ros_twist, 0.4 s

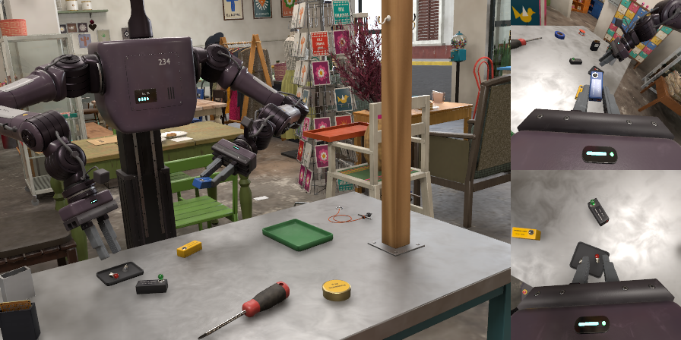R 574 -287 925, 35 23 -91, 54 -84 0, 24. L 501 -10 1014, 32 -88 -35, -84 -43 33, 24. Camera 1601 -486 1337, -85 47 -25, 49 87 -7

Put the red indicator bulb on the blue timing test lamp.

right_twist: {linear: {x: 0.015, y: 0.005, z: -0.067}, angular: {x: 0.01, y: 0.00, z: -0.02}}
right_gripper: {position: 0.021}
left_twist: {linear: {x: 0.000, y: 0.000, z: 0.000}, angular: {x: 0.00, y: 0.00, z: 0.00}}
left_gripper: {position: 0.000}
